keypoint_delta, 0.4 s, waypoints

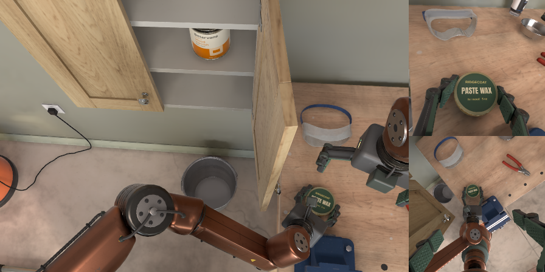R 238 696 183, 0 100 0, 89 0 -46, 138. L 251 1077 235, 48 67 56, 76 0 -65, 81. Camera 1101, -8 92 38, 100 8 0

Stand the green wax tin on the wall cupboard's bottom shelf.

R500500500 L482398474491498514499499496
